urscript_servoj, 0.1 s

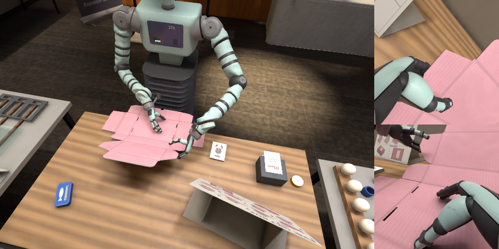R joints 11 16 -45 100 14 -39 79, 394 42 796, 6 71 -70, 100 0 9, 81, tips 10 -11 103, 18 90 104, 6 91 104. L joints 40 45 -45 78 84 -28 101, 602 153 895, 26 -95 -19, -71 -32 63, 42, tips 12 -13 104, 18 -68 106, 4 -67 105. Torso joints 291. Base. Camera 1068 286 1689, -62 -9 -78, -19 98 4
servoj([0.1882, 0.2811, -0.7773, 1.7450, 0.2470, -0.6858, 1.3785]) # right
rq_move(0) # right
set_thumb([0.010, -0.011, 0.103]) # right
set_index([0.018, 0.090, 0.104]) # right
set_middle([0.006, 0.091, 0.104]) # right
servoj([0.6948, 0.7774, -0.7838, 1.3691, 1.4731, -0.4952, 1.7562]) # left
rq_move(121) # left
set_thumb([0.012, -0.013, 0.104]) # left
set_index([0.018, -0.068, 0.106]) # left
set_middle([0.004, -0.067, 0.105]) # left
set_torso([0.291])
set_base([0.000, 0.000, 0.0000])

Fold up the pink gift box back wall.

servoj([0.2165, 0.2891, -0.7850, 1.7313, 0.3182, -0.7316, 1.3919]) # right
set_thumb([0.005, -0.008, 0.101]) # right
set_middle([0.003, 0.089, 0.106]) # right
servoj([0.6182, 0.8505, -0.7566, 1.5113, 1.4940, -0.4094, 1.5214]) # left
rq_move(130) # left
set_thumb([0.013, -0.013, 0.104]) # left
set_index([0.018, -0.064, 0.106]) # left
set_middle([0.004, -0.065, 0.105]) # left
set_base([0.000, 0.000, 0.0001])
